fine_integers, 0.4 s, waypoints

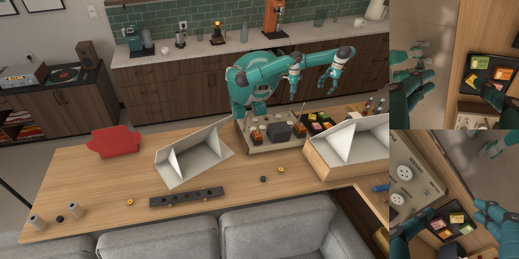R 458 17 1040, 8 12 -99, -81 58 1, 63, tips 0 -41 145, 12 39 147, -12 40 147. L 462 241 1032, 0 -13 -99, 100 0 0, 63, tips 0 41 145, 12 -39 147, -12 -40 147. Base. Camera 1443 -781 1854, -72 12 -68, 23 97 -7
45835,1693,103954,-13729,26783,1120,6309,0,-4078,14536,1151,3923,14699,-1151,3960,14661,46152,24090,103237,21555,21539,-1485,6324,0,4066,14532,1152,-3939,14677,-1152,-3997,14660,0,0,0

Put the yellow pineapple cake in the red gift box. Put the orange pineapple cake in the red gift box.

45835,1569,103960,-13725,26779,1133,6353,0,-4035,14544,1151,3957,14702,-1152,3998,14695,46144,23990,103265,21560,21542,-1474,6380,0,4099,14534,1151,-3977,14680,-1152,-4059,14681,171,2840,58
